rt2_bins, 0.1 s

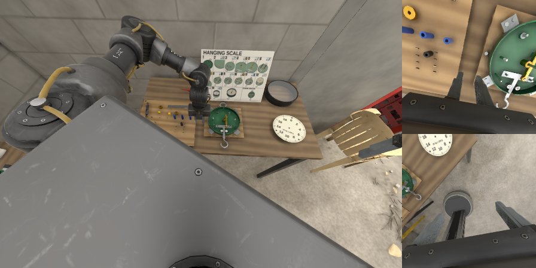R 422 -301 407, 0 0 -100, 0 -100 0, 110. L 440 274 81, 0 0 -100, 52 -85 0, 26. Base. Head 34 63. Camera 103 35 725, 37 26 -89, 56 -83 0

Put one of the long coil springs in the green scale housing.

0 128 128 128 128 128 128 0 115 143 128 128 128 127 195 128 128 128 128 128
